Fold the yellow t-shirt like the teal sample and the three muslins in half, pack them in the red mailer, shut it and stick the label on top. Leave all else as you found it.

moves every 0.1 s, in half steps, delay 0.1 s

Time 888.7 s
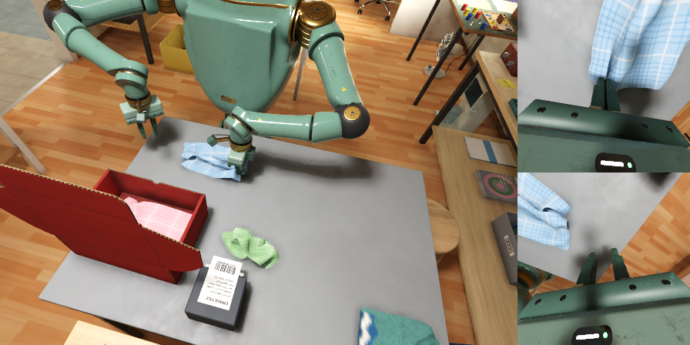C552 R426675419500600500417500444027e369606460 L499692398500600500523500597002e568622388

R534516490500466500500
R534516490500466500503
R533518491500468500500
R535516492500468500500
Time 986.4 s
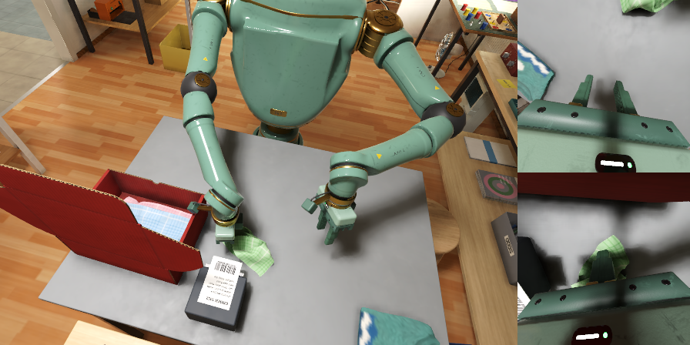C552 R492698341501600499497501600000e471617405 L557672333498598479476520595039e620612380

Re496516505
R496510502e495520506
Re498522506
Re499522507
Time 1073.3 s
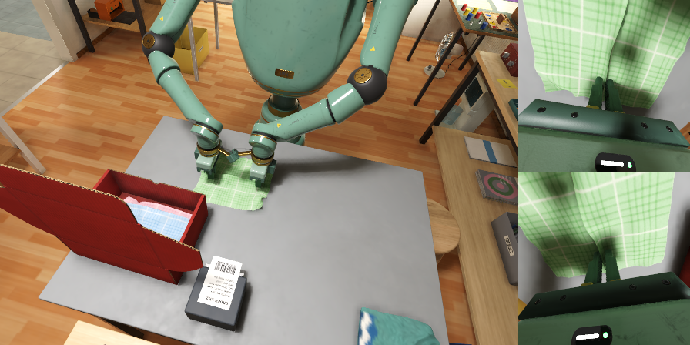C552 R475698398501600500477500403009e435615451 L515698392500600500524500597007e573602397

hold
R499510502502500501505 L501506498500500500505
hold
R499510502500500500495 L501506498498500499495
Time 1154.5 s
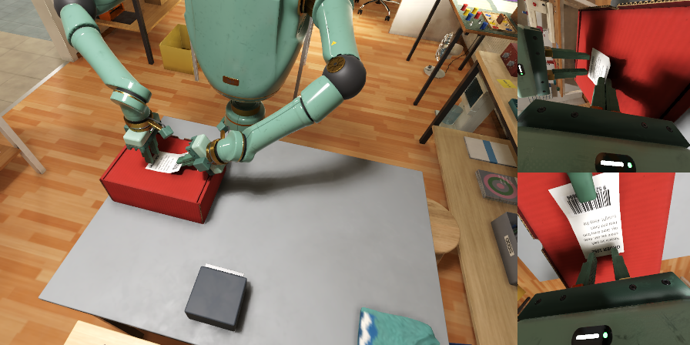C552 R435668390500600500477500403028e392588443 L455666385419556519555583487000e553590385

hold
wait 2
R502506501
R503512500
R503516500
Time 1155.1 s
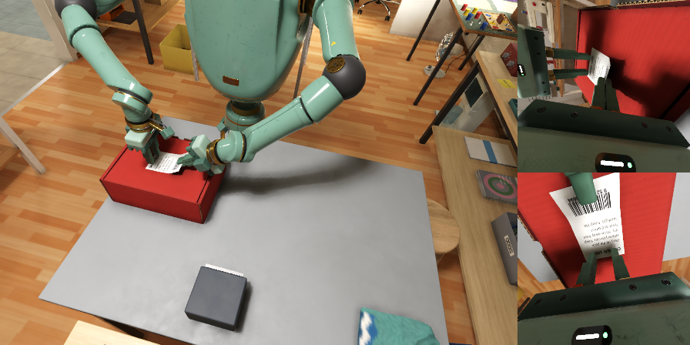C552 R435668390501600500477500403028e392589443 L455666385420556519555583487000e553590385

R503514500e505494494
R503508500e504490495
hold
hold
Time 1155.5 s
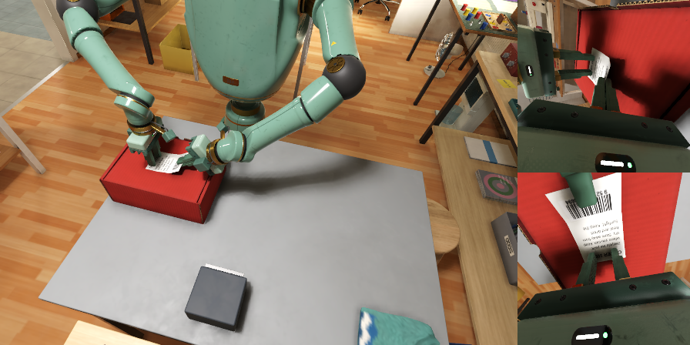C552 R435670390500600500477500403028e393589442 L455666385420556519555583487000e553590385

hold
R500506500
R500508500
hold
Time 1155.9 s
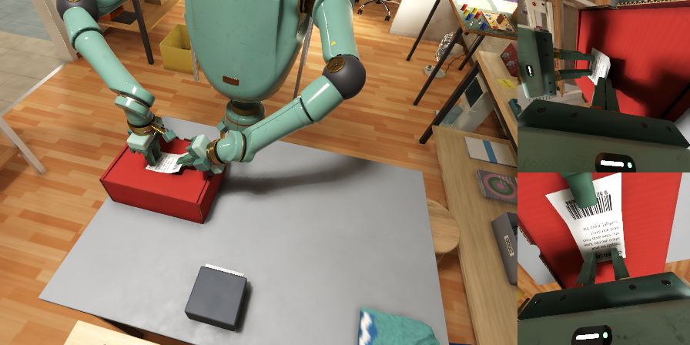C552 R435670390500600500477500403027e393589442 L455666385420556519555583487000e553590385

hold
hold
hold
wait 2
L499502502500500500513
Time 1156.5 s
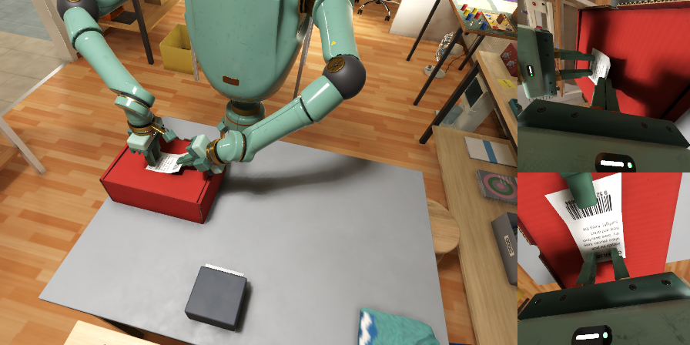C552 R435670390500600500477500403027e393589442 L455666385419556519555583487000e553590385

L499500502
hold
L498500499
L498500499
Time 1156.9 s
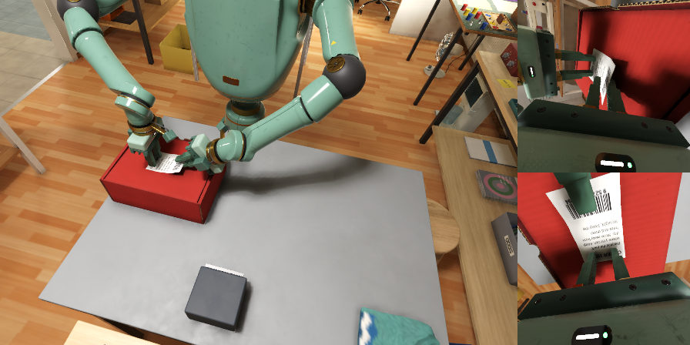C552 R435670389500600500477500403027e393589442 L455666385419556519555583487013e553590385

L500498500
L507496498
L514492496
L518490497
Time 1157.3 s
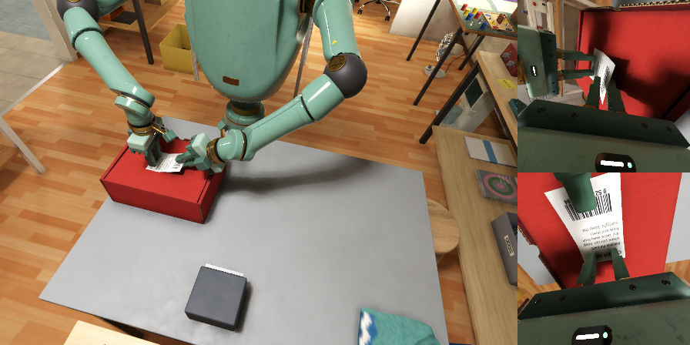C552 R435670389500600500477500403027e393589442 L456664384419556519555583487013e555588385

L518490497
L517492496
L519490495500502500503
L532484493
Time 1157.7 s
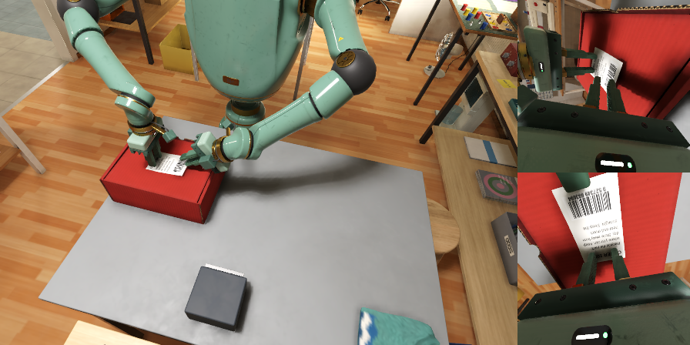C552 R435670389500600500477500403027e393589442 L460662384420556519555583487016e558585385

L543480489500500500504
L549478488
L546478488
L528486494
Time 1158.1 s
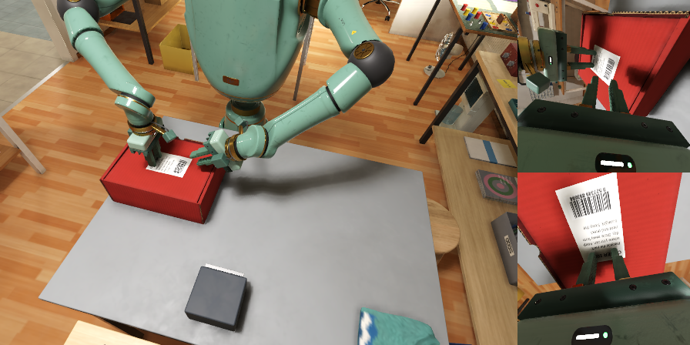C552 R435670389500600500477500403027e393589442 L470657381419556519555583487020e567580386

L508498499
L500504500
hold
hold
R499500502 L506500499501498498500
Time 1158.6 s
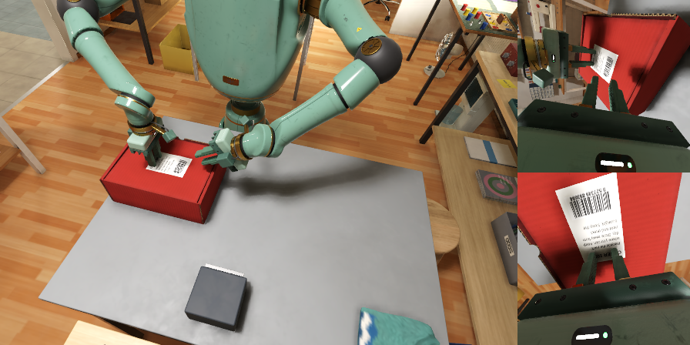C552 R435670389500600500477500403027e393589442 L471656381419556519555583487020e568579386

R502492501 L513498500501496498506
R521492497 L526494503500494497500
R539498493 L539490503500490497511
R531506494 L550486502501488496500
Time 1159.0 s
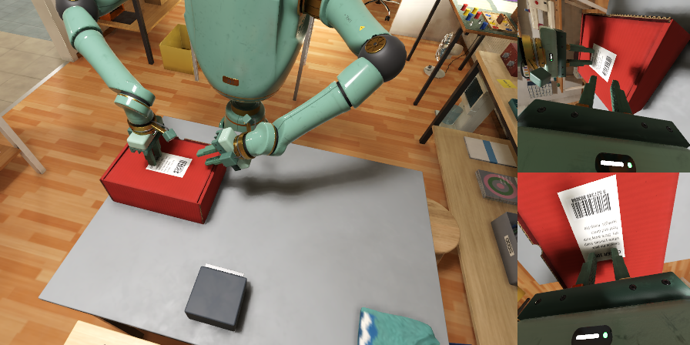C552 R438669389501600500477500403028e396588440 L475655381420557516556582489033e574577387

R513512497 L557486503499486494508
R502514501 L561484504499484494500
R499510502 L565482506501484493509
L557486506502486494500
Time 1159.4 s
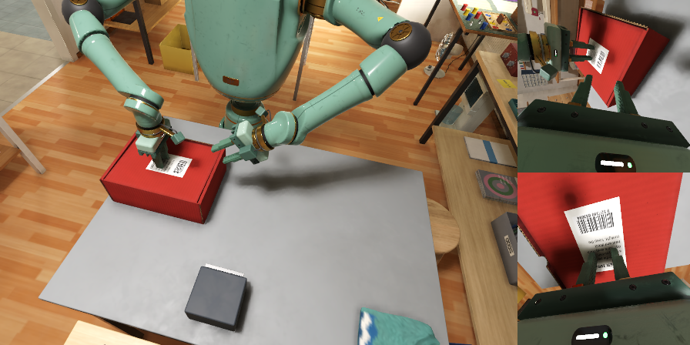C552 R441670388501600500477500403028e397589439 L488651382421561507560580496050e586570392

L544490503501488496500
L536494501501490496500
L534494502501492496509e531478523
L534492502500492497500e540490527
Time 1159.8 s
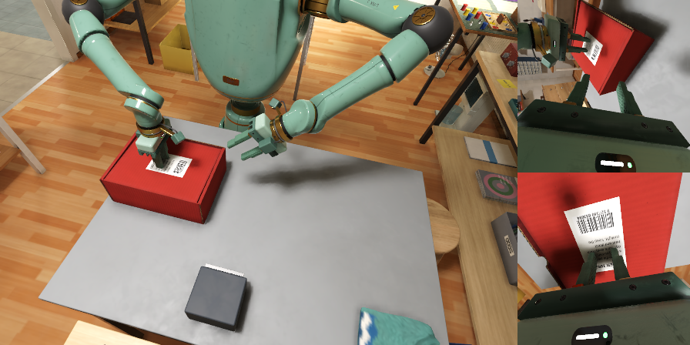C552 R441670388501600500477500403028e397589439 L498648382422563500563577502059e593566397

R499508502 L534490502500492497500e544496531
L534492502501492496500e543500533
L534494502501492496500e548506537
R499506502 L540492499501490496508e554516544
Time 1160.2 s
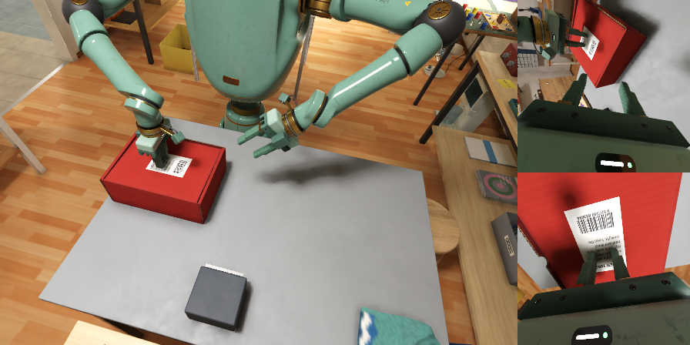C552 R441670388500600499477500403028e397589439 L505646383424565496565576506059e603568404

R499498502 L555486499499484494500e570522566
R506492499 L566484502501482493507e575530582
R525492495 L566482505501482493500e567542589
R536500494 L560484505499484494505e557546585
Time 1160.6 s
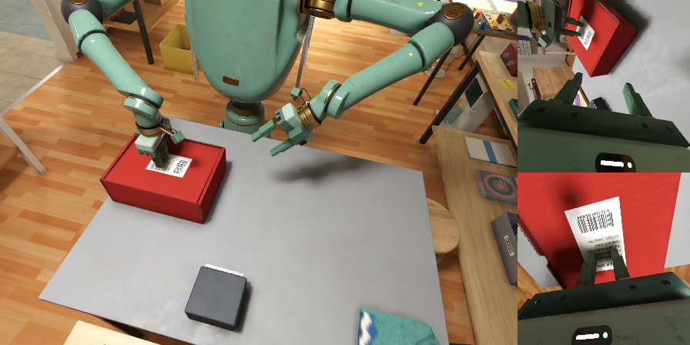C552 R442669388501600500477500403028e398589438 L518642383428568488567573514074e618575419

R524508496 L551490503499488494500
R506514499 L540492502501490496500
R498514499 L526494503500494497500
L516498503500496497500
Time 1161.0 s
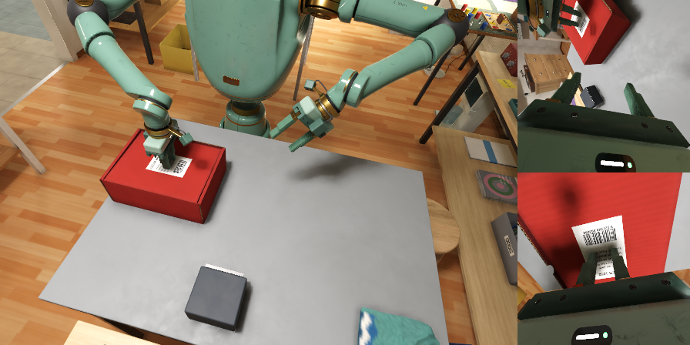C552 R446670387500600500477500403027e401590437 L528639384432570481567571520079e625582432

R500508500
hold
L498502499
hold
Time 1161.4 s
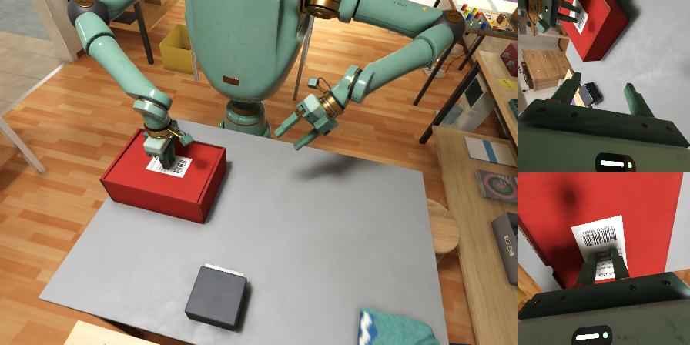C552 R446670387500600500477500403027e401590437 L529638384433571480568570521079e625583434

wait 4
L498504499
hold
hold
R500500500
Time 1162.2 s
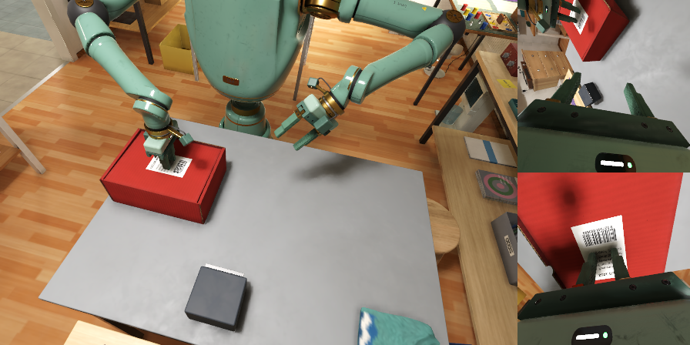C552 R446670387500600500477500403027e401590437 L529639384432571480568570521079e625583433

R503492500
R519492495
R538498492
R528508494 L500502500
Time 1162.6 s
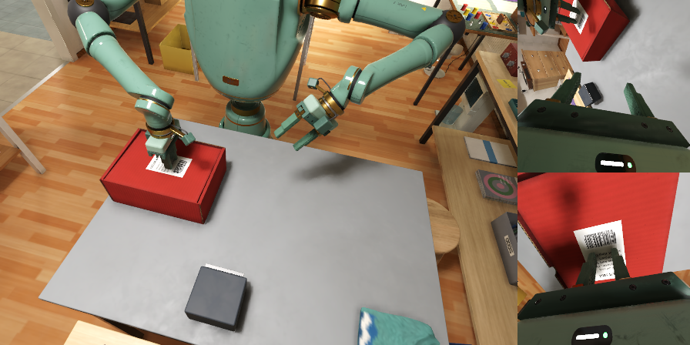C552 R450669386500600500477500403028e404589435 L529639384433571480568570521079e625583433

R510512498
R500512500
R499510502
hold
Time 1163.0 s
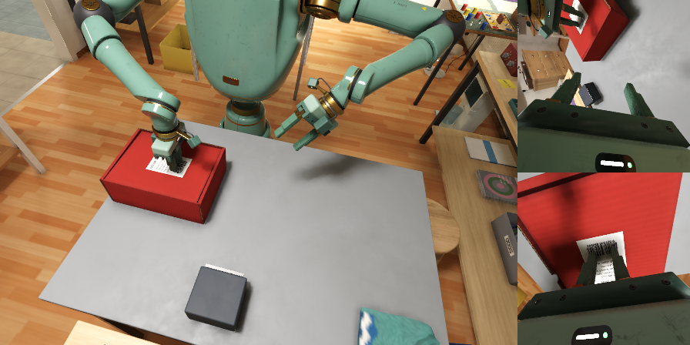C552 R452670386500600500477500403028e405590435 L529638384432571480568570521079e625583433

hold
hold
R499508502
R499500502
R503492500
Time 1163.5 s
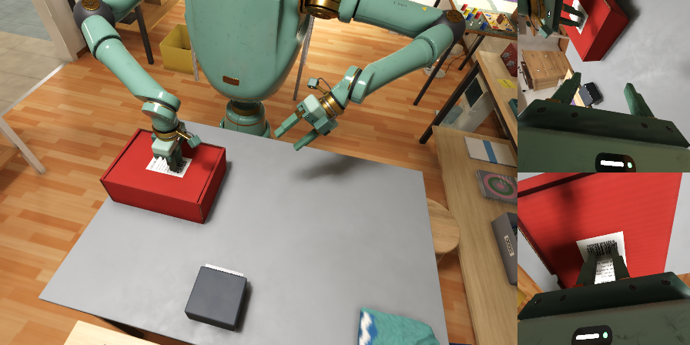C552 R452670386500600500477500403028e405590435 L529639384432571480568570521079e625583433

R521492497
R536498494
R528508494
R511512496
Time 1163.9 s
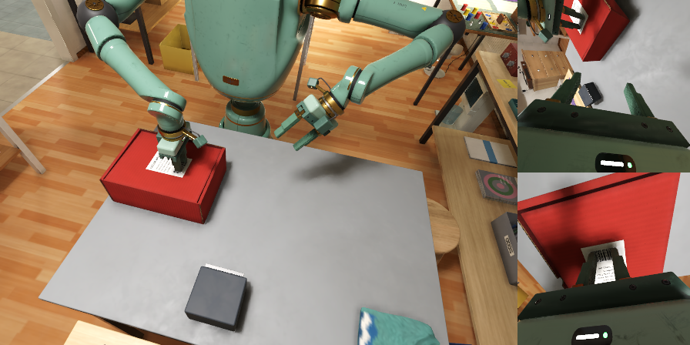C552 R457669385500600500477500403028e409590433 L529639384432571480568570521079e625583433

R500512500
R499510502
hold
hold
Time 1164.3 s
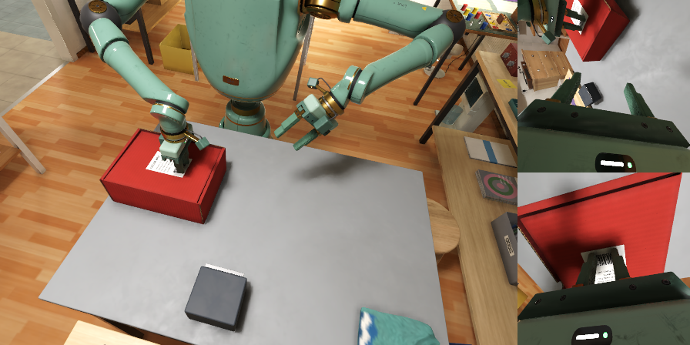C552 R457670384500600500477500403028e409591433 L529639384432571480568570521079e625583433

hold
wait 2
R499496502
R497484503500504500506
R498474506497516497500
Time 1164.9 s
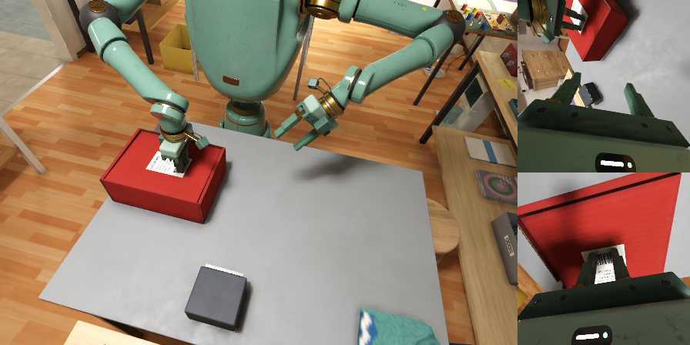C552 R457669384500600500476500403034e409590433 L529639384432571480568570521079e625583433

R498474509494528495508
R496478515492532494500
R495480519491534495509
R494482526491534495500
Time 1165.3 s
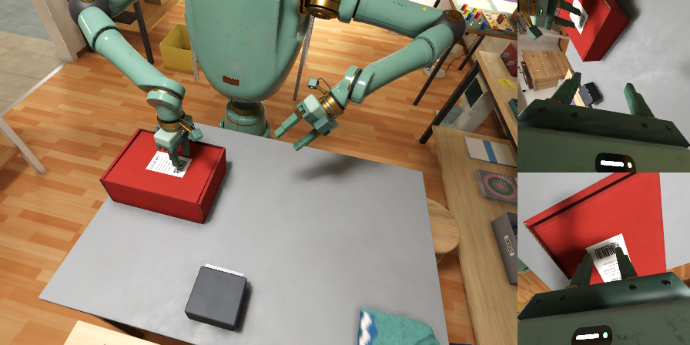C552 R456663387503600493455496411051e403585435 L529639384432571480568570521079e625583433

R493486531491534492508e466466516
R495490535491534492500e468468517
R494490539491532495509e469474519
R493492541491532495500
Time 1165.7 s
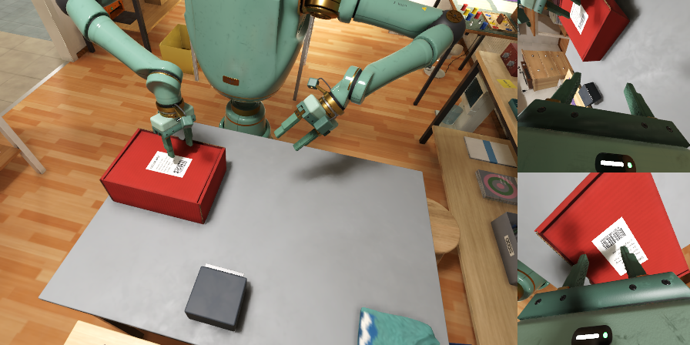C552 R455660395505599485433492426068e396579439 L529639384432571480568570521079e625583433

R493496543492534494509
R494498545492534494500
R494500545492534494508
R494502545491534495500
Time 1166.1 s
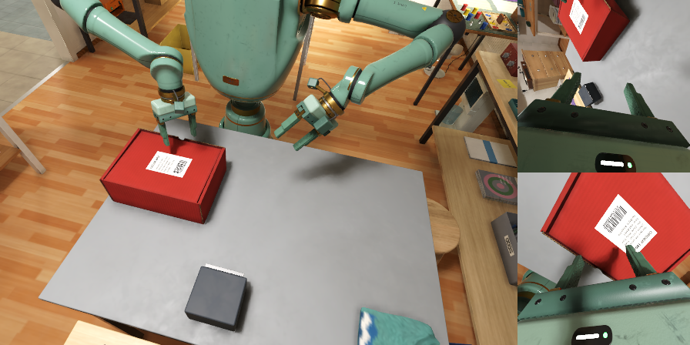C552 R453659404505597478417491446085e390578443 L529639384432571480568570521079e625582433

R494506545491534495509
R494510542491534495500
R497514542492534494507
R498520540491534492500
